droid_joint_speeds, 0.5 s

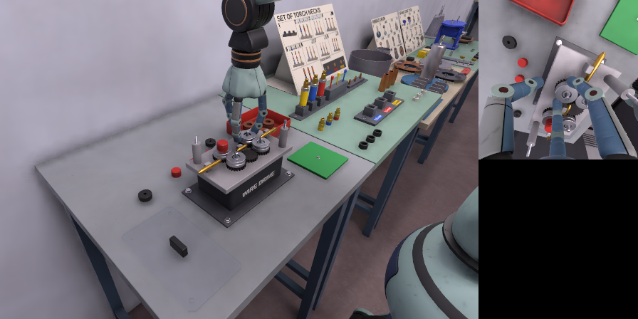R joints -4 22 106 -1 45 -168, 464 36 123, 1 0 -100, -99 13 -1, 43, tips 0 -35 146, 23 11 154, -25 12 154. Torso joints 292. Base. Camera 68 484 467, 54 -60 -59, -73 -68 3

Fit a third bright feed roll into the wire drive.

[0.00, 0.00, 0.00, 0.00, 0.00, 0.00, 0.61, 0.000, 0.000, 0.000, 0.043, 0.015, 0.003, -0.041, 0.018, 0.002, 0.000, 0.000, 0.000, 0.000]
